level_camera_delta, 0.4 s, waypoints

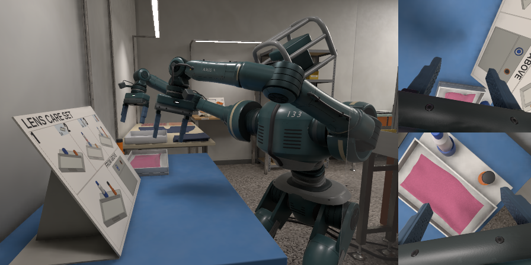R -297 105 1072, -17 94 -29, -87 0 49, 105. L -96 123 737, -21 97 -8, -94 -22 -25, 69. Base. Camera 296, 0 15 99, 100 1 0

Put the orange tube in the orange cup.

R501500500500500500505 L500500500 B500500500
